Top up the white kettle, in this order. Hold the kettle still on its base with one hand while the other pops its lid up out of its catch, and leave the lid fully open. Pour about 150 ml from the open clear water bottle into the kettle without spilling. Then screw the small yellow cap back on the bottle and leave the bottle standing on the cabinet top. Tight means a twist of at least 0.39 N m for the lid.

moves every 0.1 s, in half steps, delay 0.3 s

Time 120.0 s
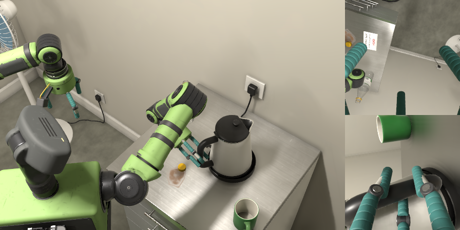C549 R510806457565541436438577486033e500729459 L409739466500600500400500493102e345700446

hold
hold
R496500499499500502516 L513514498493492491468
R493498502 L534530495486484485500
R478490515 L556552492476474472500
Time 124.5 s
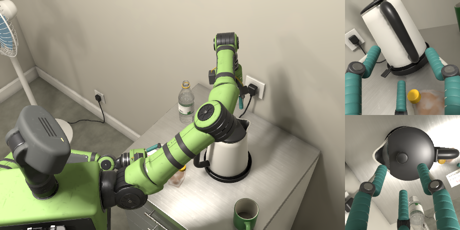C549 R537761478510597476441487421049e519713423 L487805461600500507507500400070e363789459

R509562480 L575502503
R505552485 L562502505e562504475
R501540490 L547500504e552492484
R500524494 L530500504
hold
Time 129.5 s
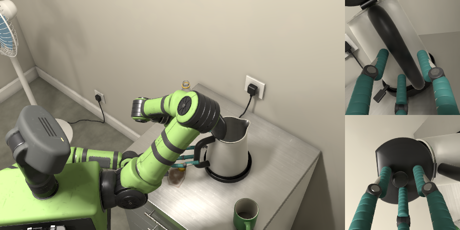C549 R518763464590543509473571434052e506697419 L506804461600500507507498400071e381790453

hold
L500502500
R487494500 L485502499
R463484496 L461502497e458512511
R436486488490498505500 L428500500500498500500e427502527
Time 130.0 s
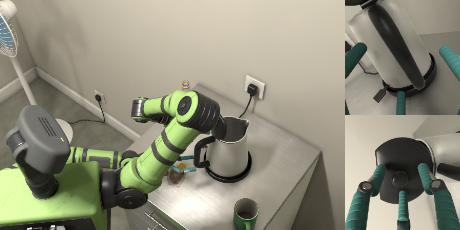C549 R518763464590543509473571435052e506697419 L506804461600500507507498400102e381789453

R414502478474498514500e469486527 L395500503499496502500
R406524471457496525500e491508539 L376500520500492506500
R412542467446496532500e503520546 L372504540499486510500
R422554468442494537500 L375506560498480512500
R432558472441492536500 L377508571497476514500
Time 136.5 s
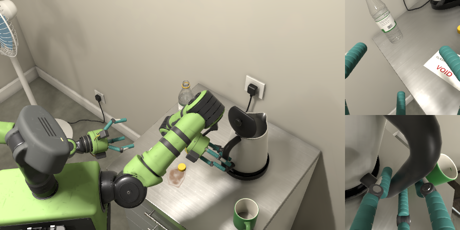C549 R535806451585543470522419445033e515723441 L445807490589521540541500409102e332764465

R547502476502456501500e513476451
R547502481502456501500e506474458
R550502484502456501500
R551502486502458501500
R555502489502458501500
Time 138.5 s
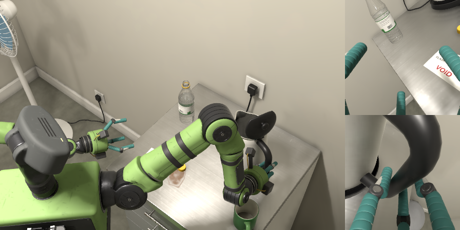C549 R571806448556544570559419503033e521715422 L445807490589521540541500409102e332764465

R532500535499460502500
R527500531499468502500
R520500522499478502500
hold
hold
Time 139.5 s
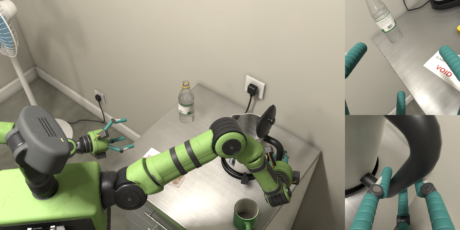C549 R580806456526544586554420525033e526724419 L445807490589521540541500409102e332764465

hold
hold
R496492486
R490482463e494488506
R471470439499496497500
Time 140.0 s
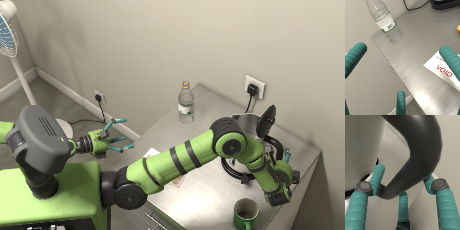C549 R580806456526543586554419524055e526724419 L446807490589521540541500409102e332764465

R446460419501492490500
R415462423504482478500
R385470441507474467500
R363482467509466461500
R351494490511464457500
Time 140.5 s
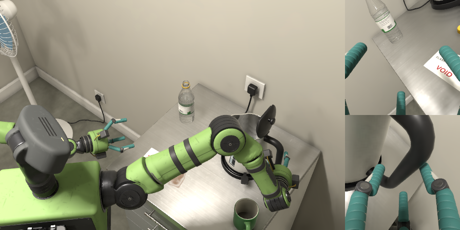C549 R576801447525543587552418526055e524721419 L446807490589521540541500409102e332764465

R347504512510464459500
R348518534506468464500e501508504
R356530553504472470500e503512510
R365542571504474478500
R378550587503478486500
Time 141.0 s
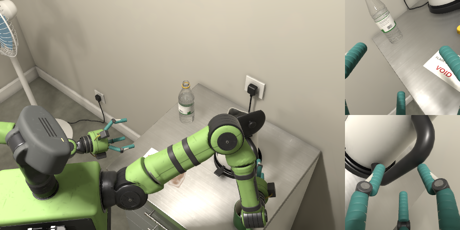C549 R550799442516533593523407529055e524719418 L446807490589521540541500409102e332764465

R390556601502480494500
R401556614502482501500
R411554621504484508500 L501502503
R421550627507488515500
R434546634511490523500
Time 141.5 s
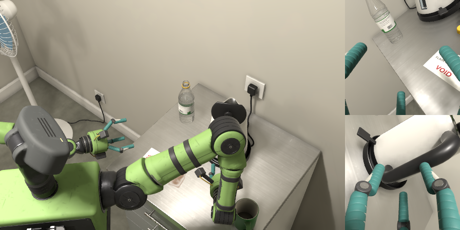C549 R526807456507527596507404526056e527725418 L445807489589521540541500409102e332764465

R445538640513492528500
R452528644517494536500
R460520649519496543500
R469508650523500550500
R476498640523500548500
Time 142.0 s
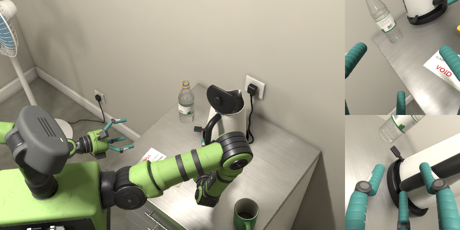C549 R511815480497520598516403520055e532740414 L445807489589521540541500409102e332764465

R483494615521502543500
R492494582514502532500
R499498551
R501502526502500511500
R503502510
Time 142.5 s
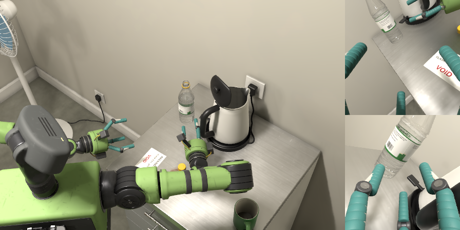C549 R505816506493503600544410506055e533765409 L445807489589521540541500409102e332764465

hold
hold
R492496497500500500496
R479490493499500502500
R462482489498506506500
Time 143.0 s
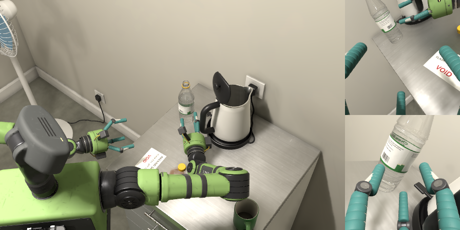C549 R505816511493500600550413503055e532768409 L445807490589521540541500409102e332764465

R449476488492512510500
R449476495484526520500
R456478504477536530500
R465486509472544537500
R468488512469546540500
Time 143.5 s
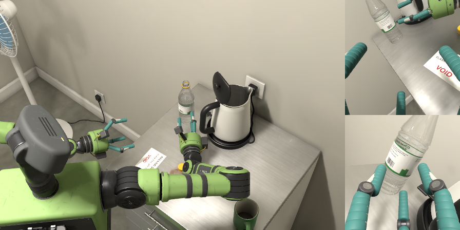C549 R499813510497502600553415503051e532767410 L446807490589521540541500409102e332764465

R471492511467548539500
R469494510465548539500
R470498508463548538500
R470502506463548538500
R473504505461548537500
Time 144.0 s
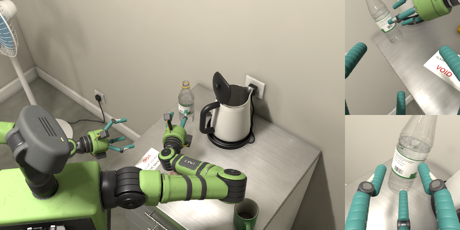C549 R493810512524522595572431498051e528779413 L446807490589521540541500409102e332764465

R473506503460548535500
R477508500457546532500
R479510499458546530500e414546593
R485510495462540525500e423530579
R489510494466534518500e439516565
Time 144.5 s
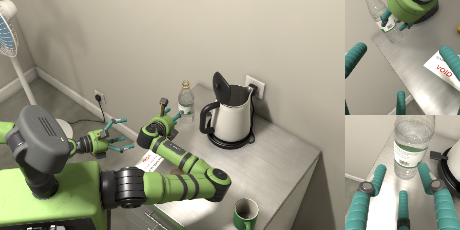C549 R487810513544555571585450486051e515795429 L446807490589521540541500409102e332764465

R487508495472526513500e472476560
R491510495473526512500e513416566
R497514490467532510500e531370575
R510516482459542507500e526348577
R522516474455552501500e506352574
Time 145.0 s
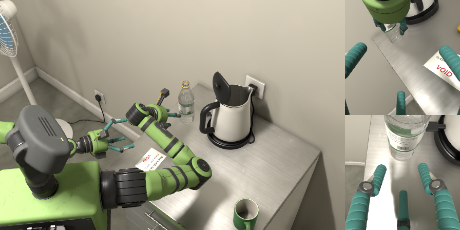C549 R484812512548574546588457477051e505795443 L446807490589521540541500409102e332764465

R530508468455556495500e487366567
R539496467460556482500e471370564
R545480467468554472500e461378556
R549462469478550460500e452378553
R553446470487548451500e444382544 Le500500500
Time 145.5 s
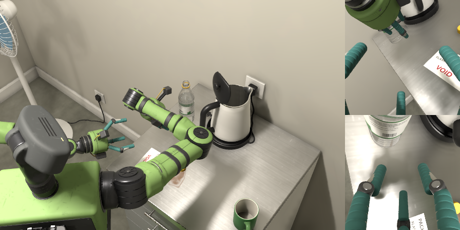C549 R486815509556582512580451465051e507768457 L446807490589521540541500409102e332764465

R554430474496542446500e435386539
R552420478503538444500e434396530
R546424484507532450500e440414521
R534438487506524458500e450438514
R522462493e464464511
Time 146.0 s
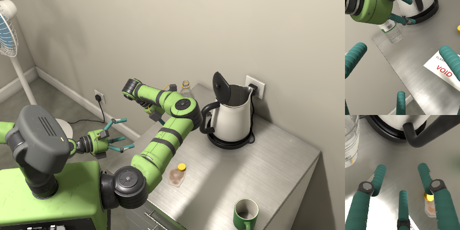C549 R497806503577560480544426450051e496745466 L446808490589521540541500409102e332764465

R510480495
hold
R500498500501500498500
R500500500
hold
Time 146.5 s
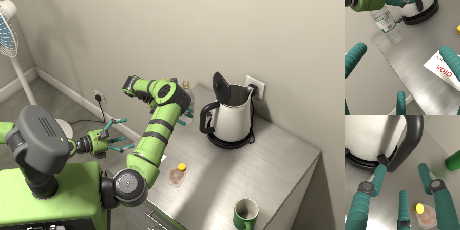C549 R501797501585546473525421444051e490737468 L446807490589521540541500409102e332764465

R504502499
R517510495
R533518490
R550528484
R560532481
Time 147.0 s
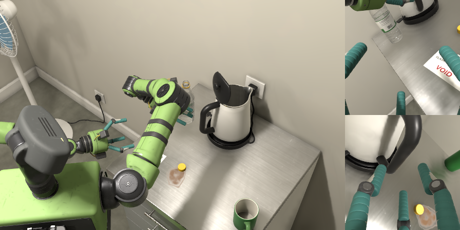C549 R501797501585546473524421443051e490737468 L445807490589521540541500409102e332764465

R560532481500498500500
R555530483
R545524486
R536520489
hold
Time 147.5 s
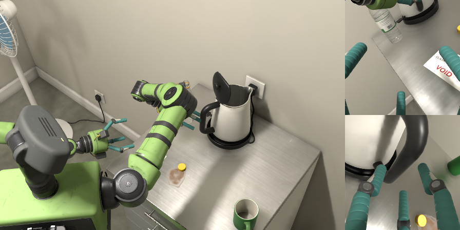C549 R511803498585545473524421443051e497740464 L446807490589521540541500409102e332764465

hold
hold
hold
R500500500500500500460
R500500500500500500460
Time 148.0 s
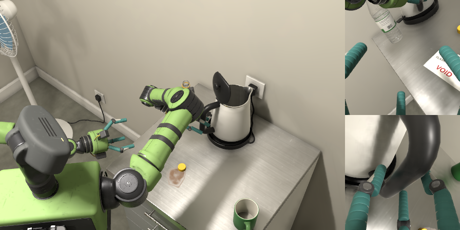C549 R517806496585545474525421444051e500741463 L446807490589521540541500409102e332764465

R500500500500500500460
R500500500500500500466
hold
R505500491500496500500
R512502477499486502500
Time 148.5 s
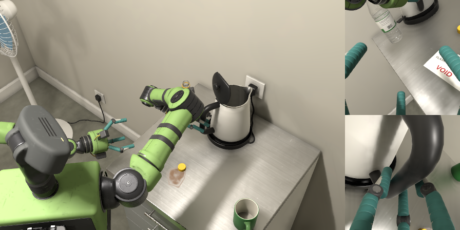C549 R517806496585545473525421444033e500741463 L446807490589521540541500409102e332764465

R523502459499474502500
R533502442499464502500
R541504432499460502500e587494420
R545504427499458502500e600518402
R549504428499458502500e608538381
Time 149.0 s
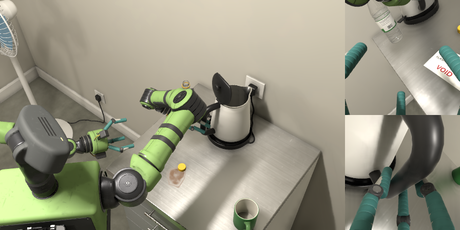C549 R518806493587546481530421447033e506738458 L445808490589521540541500409102e332764465

R552504429499458502500e609556358
R556504431499458502500e602572337
R560504432499456502500e590594305
R559506436499456502500e569612278
R560506438499456502500e539608262
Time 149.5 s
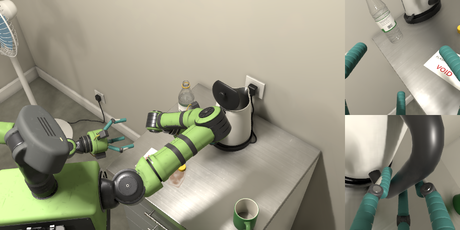C549 R527806479588546513547421461033e526745435 L445808490589521540541499409102e332764465

R563506442499458502500e508584259
R572504440500458500500e480540266
R580504441498458499500e458506282
R581502446499458497500e447472307
R579502449497458497500e441450342
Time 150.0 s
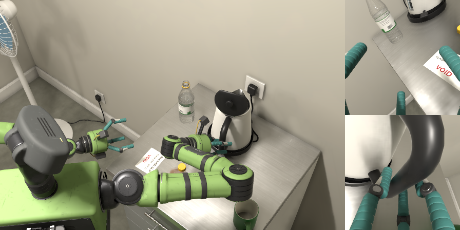C549 R535806470579547538558422476033e533763391 L445807490589521540541500409102e332764465

R577502455497458497500e444430375
R576500459497456497500e448420407
R575500461499456497500e456418434
R576500465499456497500e464432451
R575500467499456497500e474456472
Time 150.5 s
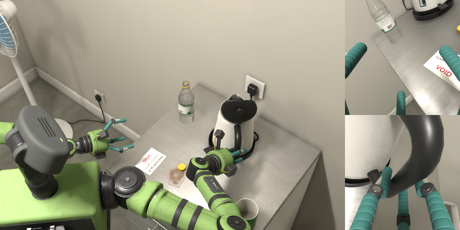C549 R548806461564547561562422495033e523754360 L445807490589521540541500409102e332764465

R574500471499456497500
R571502474498458499500
R570502476498458499500
R569502480498458499500
R569502484498458499500
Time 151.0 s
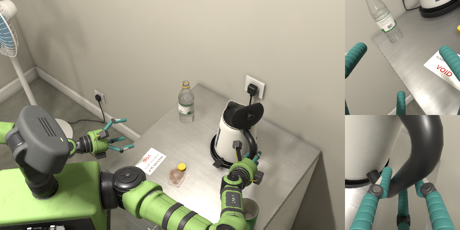C549 R560806456540546579560421515033e517746353 L445808490589521540541499409102e332764465

R567502490498458499500
R560500491500462500500
R551500494500470500500
R537500496500480500500
hold
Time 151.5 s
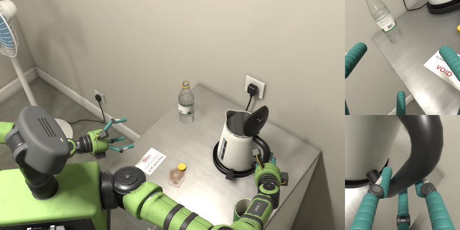C549 R571806454513546588552421534033e521753357 L445807490589521540541500409102e332764465

R516500497
hold
hold
hold
R507500498500502500524
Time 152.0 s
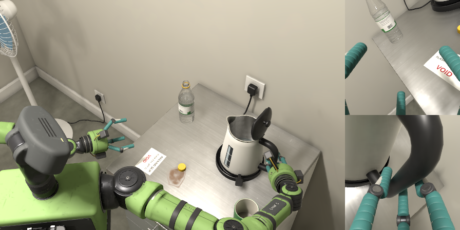C549 R575806454501546589547421540033e524756362 L445807490589521540541500409102e332764465

R502502501500500500500
hold
R498498499
R497488484
R499478461
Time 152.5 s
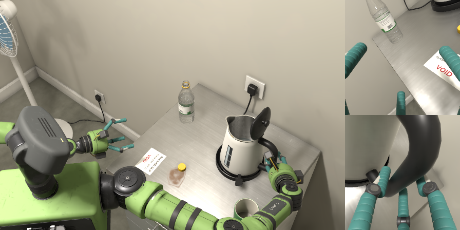C549 R576806454501546589547421540058e524756362 L446807490589521540541500409102e332764465

R500466434
R500458415
R501458418
R497464431500498500500
R482472449496488501500
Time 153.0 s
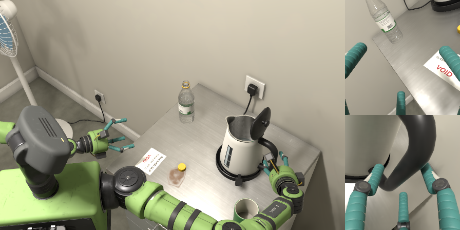C549 R575803448501546589547421540057e520753357 L446807490589521540541500409102e332764465

R465478462489476502500
R442480467480460502500e500448506
R423480465475450504500
R406480465473442505500
R392484469470438506500
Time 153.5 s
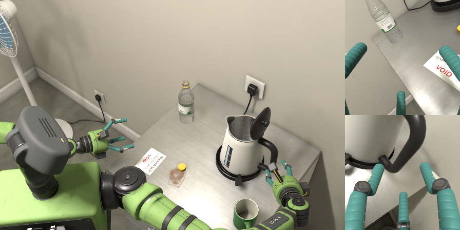C549 R572797436495549587544423546057e517748352 L446807490589521540541500409102e332764465

R378494480471438505500
R368502496473442505500
R362516517479452505500
R362524536483462505500
R370534556492476506500
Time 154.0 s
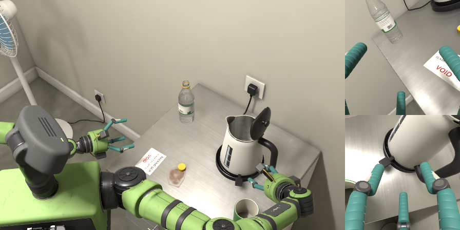C549 R550794430461564566521436574057e517737355 L446807490589521540541500409102e332764465

R379538572
R389542586503502503500e511498517
R398542598508512503500
R408542605512522502500
R416540613516530502500
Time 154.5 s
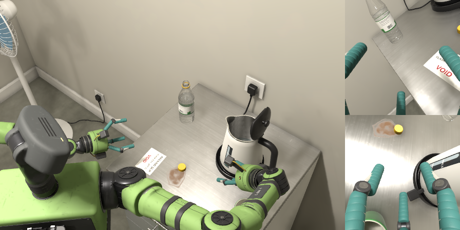C549 R526800441449567554510442581057e518734357 L446807490589521540541500409102e332764465

R426538620521538501500
R432536627525544500500
R442532634530550500500
R448528636532556499500
R459522634532560499500
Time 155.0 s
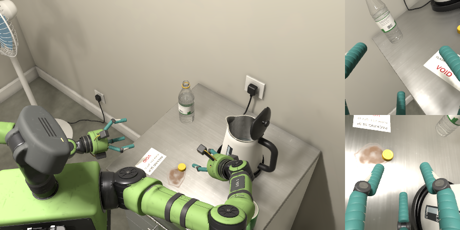C549 R511807460458561567522435573057e523738364 L446807490589521540541500409102e332764465

R468516629532562499500
R476510623533562497500
R482504619533564497500
R487502614534564495500
R489500611533562497500
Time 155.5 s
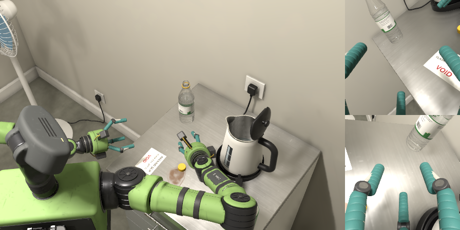C549 R501812486487545588544423546057e532751384 L446807490589521540541500409102e332764465

R490498594529554495500
R491498573525544496500
R495498545
R498498523509516499500
hold
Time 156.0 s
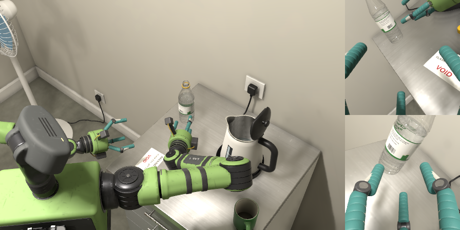C549 R499813507524526594553416509057e531760422 L446808490589521540541500409102e332764465

hold
hold
hold
R498500499500500500540
R498500499500500500540
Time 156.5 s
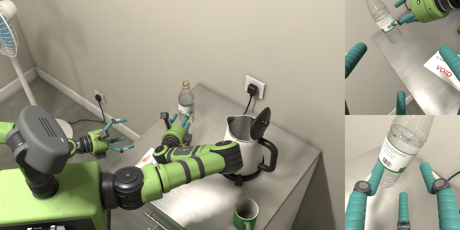C549 R498813511533521592553415500057e528761429 L446807490589521540541500409102e332764465

R500500500500500500540
R500500500500500500534
hold
hold
R504502508
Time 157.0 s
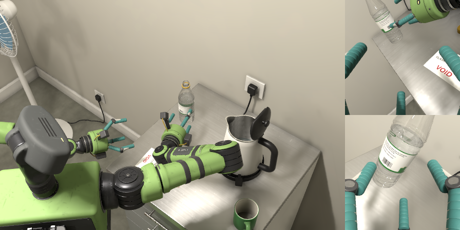C549 R498813511533521592553415500097e528761429 L446807490589521540541500409102e332764465

R508504524
R514506543
R521508560
R525510568
R525510568
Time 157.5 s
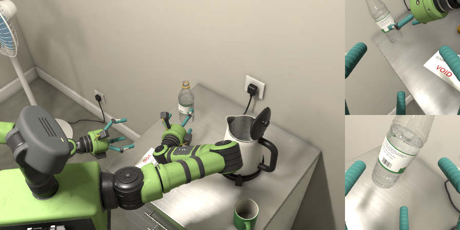C549 R499813513533521592553415500102e528761430 L446807490589521540541500409102e332764465

R522510563
R521510556
R517510548
R515510541
R509508529
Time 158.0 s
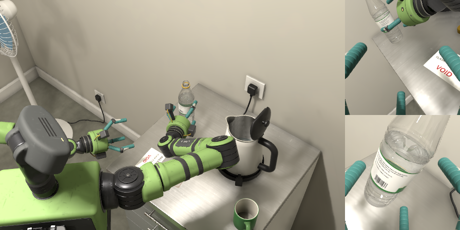C549 R503815526534520592553415499102e525762435 L446807490589521540541500409102e332764465

hold
R502502507
hold
hold
hold
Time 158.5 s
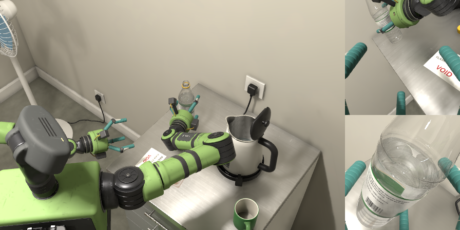C549 R506816532533520592553415499102e524763438 L446807490589521540541500409102e332764465

R500500500500500500460
R500500500500500500460
R501500498500500500460
R501500498500500500460
R501500498500500500490
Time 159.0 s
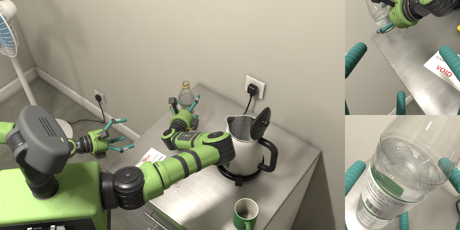C549 R506816532533521592553415500099e524763438 L446807490589521540541500409102e332764465

R501500498500500500490
R501486498500500500490
R500460500
R503430491501498503500
R506402472504496508500
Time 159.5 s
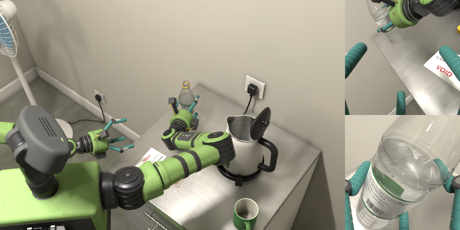C549 R506816532533520592553415500087e524763438 L446807490589521540541500409102e332764465

R512408436505494517500
R515434402508490524500
R520468376508488530500
R524494364511486534500
R524508358511486536500e516490328
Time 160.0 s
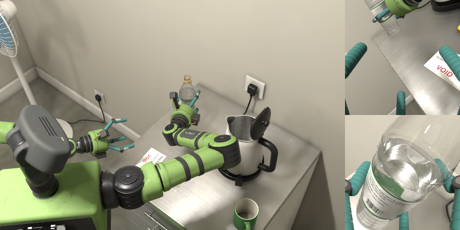C549 R507804527531522593557418500087e530758424 L446808490589521540541500409102e332764465

R525512356510486537500e501488322
R521506361509486539500e485492319
R520492371511486542500e468494319
R516472395509488546500e456500336
R513448428509492548500
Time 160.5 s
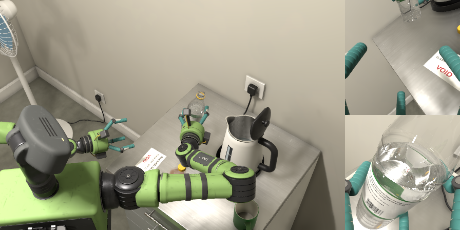C549 R512803498516520597576435501087e534756391 L446807490589521540541500409102e332764465

R508430458508496549500
R505420480508498549500
R505420491508500549500
R506426496510500550500
R508436496509500546500
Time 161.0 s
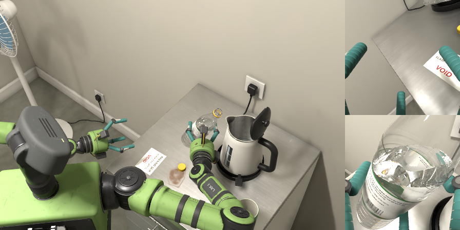C549 R514795485505517598591458502087e526755366 L446807490589521540541500409102e332764465

R507448498508500539500
R507464498505500527500
hold
hold
R498496499
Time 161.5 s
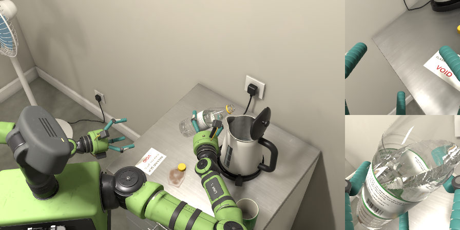C549 R516782484501513599599488501087e523756360 L446807490589521540541500409102e332764465

hold
hold
hold
hold
R496496501503500516500
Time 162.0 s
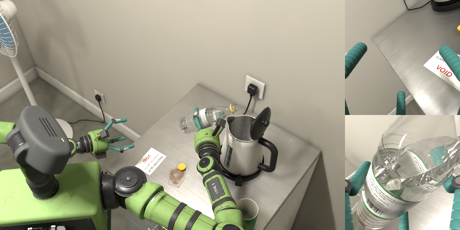C549 R516781484500512599600492501087e522756359 L446807490589521540541500409102e332764465

R493494502505500529500
R491496501508500543500
R492496499508500545500
R492502499509500548500
R489502500508500545500
